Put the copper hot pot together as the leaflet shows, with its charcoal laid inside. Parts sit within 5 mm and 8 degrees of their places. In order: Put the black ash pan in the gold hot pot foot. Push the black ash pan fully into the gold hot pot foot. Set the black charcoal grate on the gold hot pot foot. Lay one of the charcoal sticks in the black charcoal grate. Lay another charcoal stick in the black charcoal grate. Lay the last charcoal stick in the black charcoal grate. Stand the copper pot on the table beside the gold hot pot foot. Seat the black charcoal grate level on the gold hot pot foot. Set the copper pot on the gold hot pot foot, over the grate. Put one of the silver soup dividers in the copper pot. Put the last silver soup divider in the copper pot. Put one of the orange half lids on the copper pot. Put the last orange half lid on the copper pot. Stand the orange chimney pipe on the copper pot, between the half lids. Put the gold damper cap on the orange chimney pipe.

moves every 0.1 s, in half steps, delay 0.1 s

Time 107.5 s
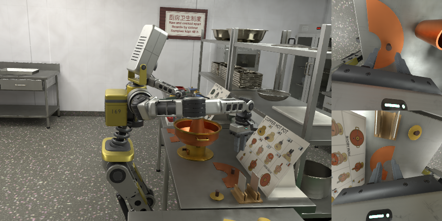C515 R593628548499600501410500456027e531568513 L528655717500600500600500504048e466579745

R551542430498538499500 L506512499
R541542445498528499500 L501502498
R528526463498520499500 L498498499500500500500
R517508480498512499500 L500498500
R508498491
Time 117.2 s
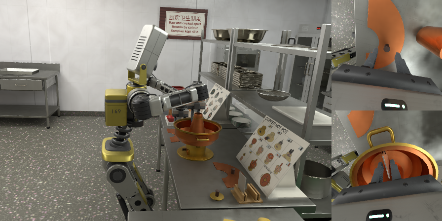C515 R549628664500600500600501509020e544568593 L529657716500600500599500512048e467580745

hold
hold
R500488500
R502476501
R506456499
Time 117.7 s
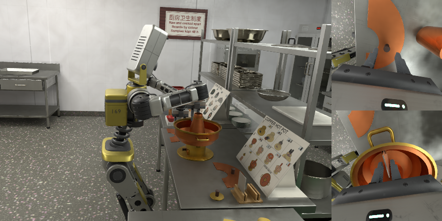C515 R549627664500600500600500509020e544568593 L529657716500600500599500512048e467580745

R512440495
R530434486
R549444476500500500508
R569466461
R583490447500498500500
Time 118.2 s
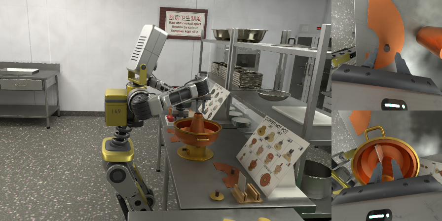C515 R557612661500600500600500509028e543562591 L529657717500600500599500512048e467580745

R585508433
R577516421
R563518409
R549520400498498499500
R534520390
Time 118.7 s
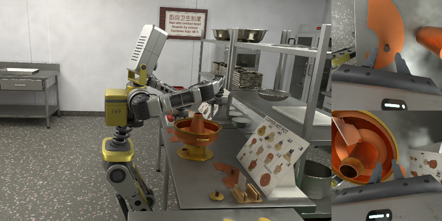C515 R577615640500600500599500510028e548564576 L529657717500600500599500512048e467580745

R524522381500498500500
R515522377
R511522374500498500500e486506389
R511522374
R511520374
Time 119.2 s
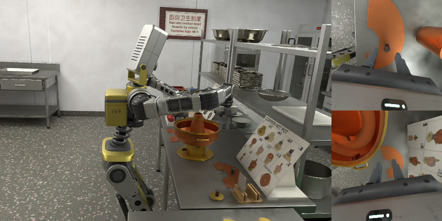C515 R583621607500600500599500512028e548567547 L529657716500600500599500512048e467580745

R511522374499498502500
R511522374
R511522374
R511522374500498500500
R511522374e451514433
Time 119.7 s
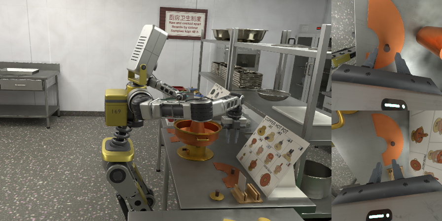C515 R586627573500600500599500513028e539572522 L529657716500600500599500512048e467580745

R511522374e452508445
R512522377
R512526382498498499500
R509534398
R507538420
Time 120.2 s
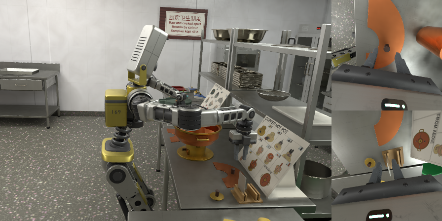C515 R589633540500600500599500515028e526576507 L529657716500600500599500512048e467580745

R506522445
R504506467
R502498486500500500500
hold
hold
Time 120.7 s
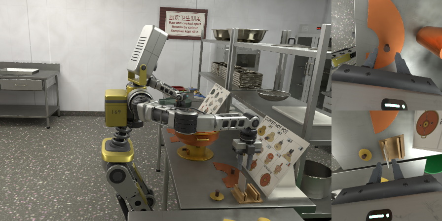C515 R590637529500600500599500515028e523579504 L529657717500600500599500512048e467580745

hold
R500508500
R500516500
R499530502499498502500
R499540502
R500542500
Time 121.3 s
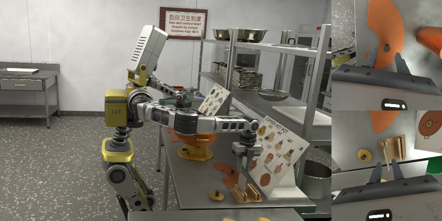C515 R590643529499600500599501516028e523580504 L529657717500600500599500512048e467580745

R500536500
R500526500
R500516500
hold
R500502500
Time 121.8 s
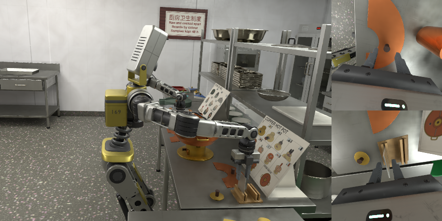C515 R590649529500600500599501516028e524582504 L529657716500600500599500512048e467580745

R500500500500500500472
hold
hold
hold
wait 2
R500494500
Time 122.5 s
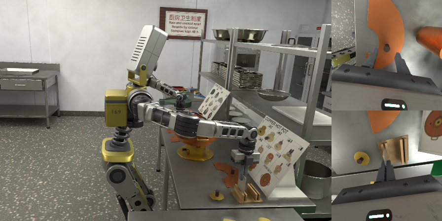C515 R590649529500600500599500516002e524582504 L529657716500600500599500512048e467580745

R500486500
R500472500
R499460502
R498450509
R492446519500502500500e500480500
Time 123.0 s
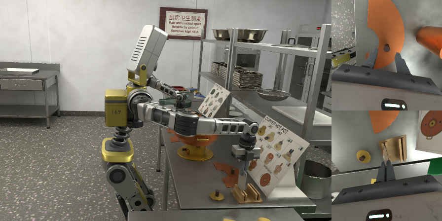C515 R590643529500600500599500516002e523581504 L529657716500600500599500512048e467580745

R485440540e497474500
R478436557
R469438578
R462442596500502500500
R457446605
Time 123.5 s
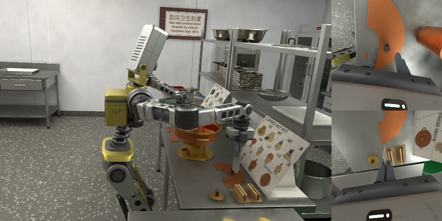C515 R583625547500600499599500514002e524574505 L529657716500600500599500512048e467580745

R457448607502502501500
R457450607502502501500
R457450607502504501500e535464545
R457450610e536458554
R457450610500502500500e537458562
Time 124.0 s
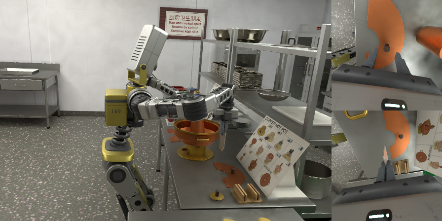C515 R572612573500600500599500512002e531568513 L529657716500600500599500512048e467580745

R457450607500502500500e536460569
R457448607e532458574
R457448607502502501500e527458580
R458452606e522458583
R463468594500502500500
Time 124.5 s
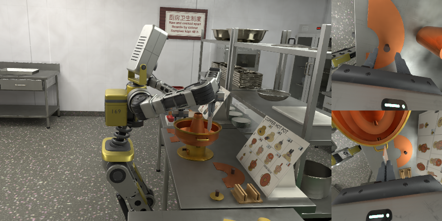C515 R560599603499600499599501510002e540556532 L529657716500600500599500512048e467580745

R467486580501502498500
R476512560
R485534540
R493552520
R496556507
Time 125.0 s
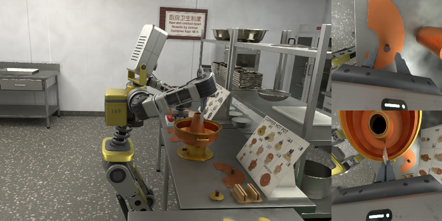C515 R553601620500600500600500509002e544552549 L529657717500600500599500512048e467580745

R499544502
R500528500500502500500
R500514500
hold
hold
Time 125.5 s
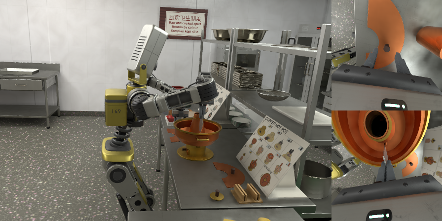C515 R553609620500600500600500509002e546557549 L529657716500600500599500512048e467580745

hold
hold
hold
R501498498
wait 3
R500502500
R500504500
R500510500
R500516500
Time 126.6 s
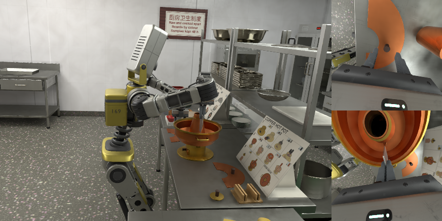C515 R553610620500600500600500509002e546557549 L529657716500600500599500512048e467580745

R498520499
R498522499
R498522499
R500524500
R500526500
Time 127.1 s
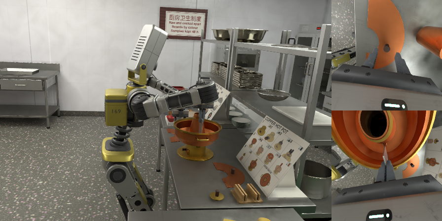C515 R553616620500600500600500509002e547559549 L529657717500600500599500512048e467580745

R500528500e502506501
R500532500
R500534500
R500532500
R498528499
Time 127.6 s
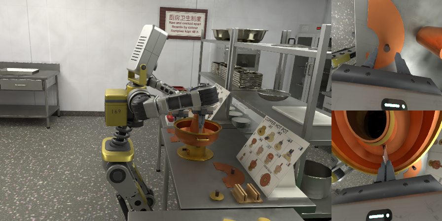C515 R553624620500600500600500509002e548562549 L529657716500600500599500512048e467580745

R499520502
R499510502
R500504500
hold
hold
hold
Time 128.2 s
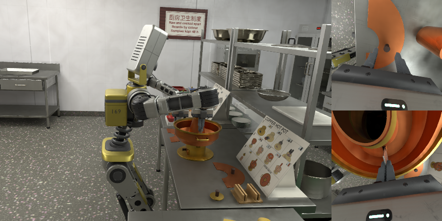C515 R553628620500600500600500509002e548565549 L529657717500600500599500512048e467580745

hold
R498500499
R498502499
hold
hold
R498502499500500500518
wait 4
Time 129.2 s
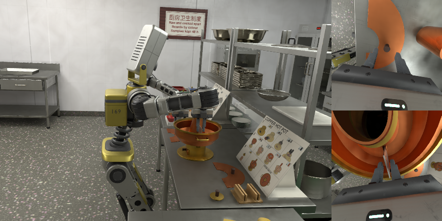C515 R553628620500600500600500509020e548565549 L529657716500600500599500512048e467580745

hold
R500490500 L500508500
R500476500 L500518500
R504456498 L500530500
R509442492 L503540500
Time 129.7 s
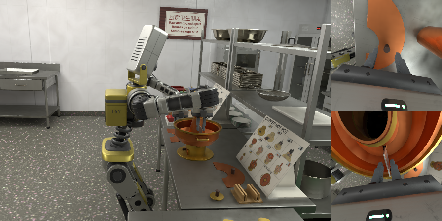C515 R553626620500600500600500509020e548564549 L529659716500600500599500512048e467580745

R522446480 L503542500
R537464465500500500528 L500536500
R555496450 L500526500
R568524437 L500516500500500500460
R577546426 L500508500500500500460
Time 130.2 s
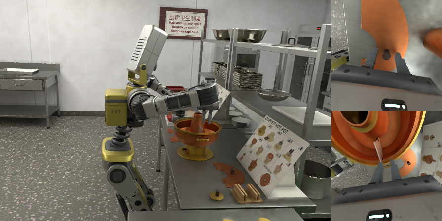C515 R561616613500600500600500509020e546561542 L530669716500600500599500512048e471582744

R581556422500498500500e492530457 L500502500500500500460
R584560422 L500500500500500500479
R583560423
R573564431
R563568440
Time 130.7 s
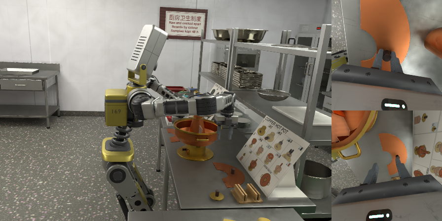C515 R585632590499600500600500510048e544572531 L530670716500600500599500512021e471583744

R547572456
R532576472
R516574484
R507566495
R502548501
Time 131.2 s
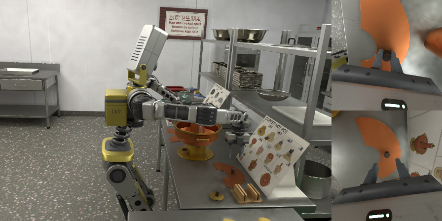C515 R594650581500600500600500510048e545580531 L530670716500600500599500512021e471583744

R499530502
hold
R500502500
hold
R500500500
L500496500
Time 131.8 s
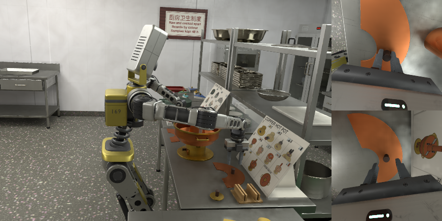C515 R594657581500600500600500510048e545584532 L530670716500600500599500512021e471583744

L500484500
L500464500
L500430500
L501400498e473474504
L501384496500504500500e475470502
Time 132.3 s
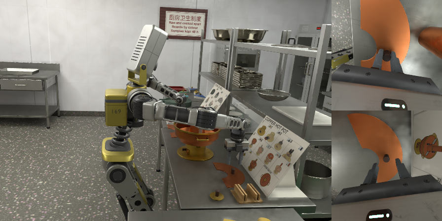C515 R594657582500600500600500510048e545584532 L530656717500600500599500512021e467580745

L501386490500510500500
L498400483500520500500
L501416474500530500500
L502436463500542500500
L503452456499554502500
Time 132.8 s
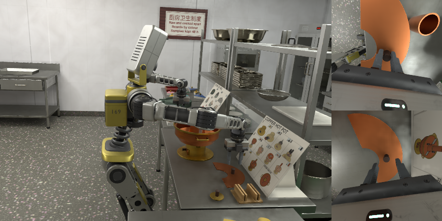C515 R594657582500600500600500510048e545584532 L530632712501600500600499494021e464575745

L503462450499560502500
L502464447500562500500
L501464446500562500500e529474490
L500466448500562500500e532474487
L501466449500562500500e533474486
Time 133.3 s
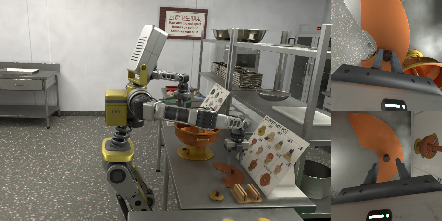C515 R594657581500600500600500510048e545584532 L530622698500600500580500441021e472569743

L502466447500562500500e534476484
L502464447498562499500e534476481
L502466447500562500500e534476481
L501466449500564500500e536476478
L501466449500564500500e535476477
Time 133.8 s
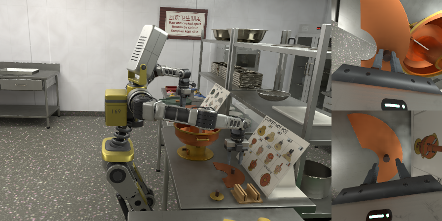C515 R594657582500600500600500510048e545584532 L530613684500600501533500406021e481563738

L502466447499562502500
L502464447500562500500
L502464447500562500500
L500466448500562500500
L501466446498562499500
